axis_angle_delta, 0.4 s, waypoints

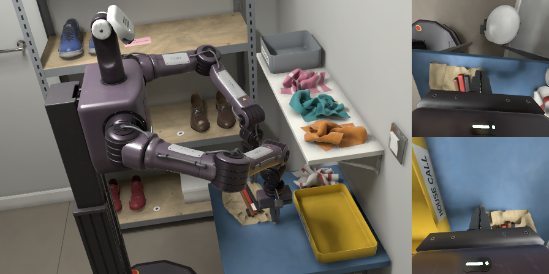R 510 -143 20, 2 1 -100, -100 -4 -2, 2. L 477 73 19, 0 0 -100, 100 0 0, 2. Base. Camera 240 -1318 1207, 4 82 -57, 99 -12 -9

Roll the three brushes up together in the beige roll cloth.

right position: 0.1 -0.2 2.9; rotation: 0.55 -0.84 -0.02 3.6; gripper: 0.0
left position: 0.7 0.2 2.7; rotation: 1.00 0.02 0.01 0.5; gripper: 0.0
base: 0.0 0.0 0.0
